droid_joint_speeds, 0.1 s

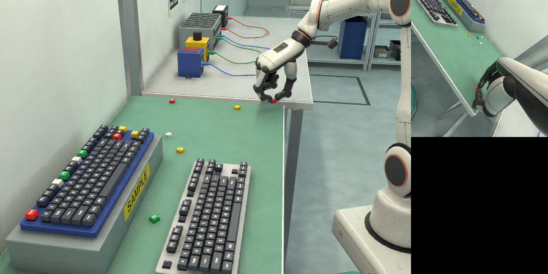R joints 87 12 100 16 89 -131, 234 -472 32, 5 1 -100, 99 9 5, 0, tips 24 50 155, 26 81 157, 9 61 95, -14 58 85, -30 58 76. Torso joints 322. Camera 680 687 564, -17 -86 -47, -98 20 0

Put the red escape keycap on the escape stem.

[-0.40, -0.66, 0.60, 0.35, -0.76, 1.13, 1.00, 0.000, 0.000, 0.000, 0.000, 0.000, 0.000, 0.000, 0.006, -0.013, 0.001, 0.003, -0.013, -0.003, 0.004, -0.011, 0.000]
